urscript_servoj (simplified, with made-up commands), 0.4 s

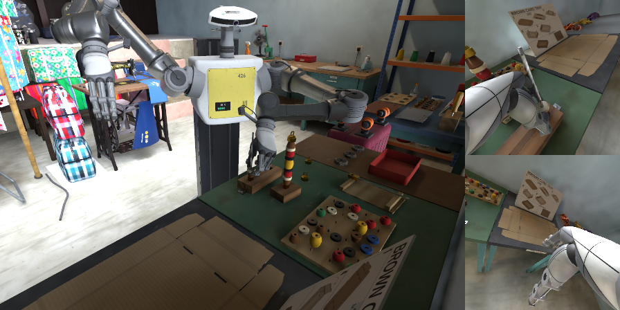R joints 30 147 -46 117 -33 34 162, 423 -473 1079, 0 0 -100, 100 0 0, 104, tips 9 -10 133, 25 112 135, 7 113 135, -11 113 131. L joints 74 37 -78 130 35 -80 116, 531 -81 862, -2 -37 -93, -100 6 0, 12, tips 16 -31 122, 18 -72 123, 7 -47 75, -11 -44 67. Torso joints 582. Base. Camera 1236 -409 1305, -84 31 -44, 34 94 1
right: servoj([0.5170, 2.5656, -0.8018, 2.0431, -0.5701, 0.5947, 2.8355])
right: rq_move(0)
right: set_thumb([0.009, -0.010, 0.133])
right: set_index([0.025, 0.112, 0.135])
right: set_middle([0.007, 0.113, 0.135])
right: set_ring([-0.011, 0.113, 0.131])
left: servoj([1.2928, 0.6399, -1.3679, 2.2708, 0.6148, -1.4037, 2.0273])
left: rq_move(225)
left: set_thumb([0.016, -0.031, 0.122])
left: set_index([0.018, -0.072, 0.123])
left: set_middle([0.007, -0.047, 0.075])
left: set_ring([-0.011, -0.044, 0.067])
set_torso([0.582])
set_base([0.000, 0.000, 0.0000])

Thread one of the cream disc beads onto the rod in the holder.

left: set_thumb([0.016, -0.030, 0.122])
left: set_index([0.018, -0.073, 0.123])
left: set_middle([0.007, -0.047, 0.076])
left: set_ring([-0.011, -0.044, 0.068])
set_base([0.000, 0.000, -0.0003])
